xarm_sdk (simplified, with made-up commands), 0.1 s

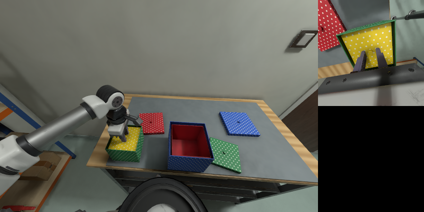R 516 181 135, 0 0 -100, -100 0 0, 28. Base. Camera 252 6 587, 72 6 -69, 8 -100 0
arm.set_servo_cartesian([516.0, 181.2, 135.3, 179.8, 0.2, -89.9])
arm.set_gripper_position(213)
base.move(0.0, 0.0, 0.0)

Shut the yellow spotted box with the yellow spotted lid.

arm.set_servo_cartesian([515.9, 181.1, 136.1, 179.8, 0.2, -89.9])
arm.set_gripper_position(522)
base.move(0.1, -0.1, 0.0)
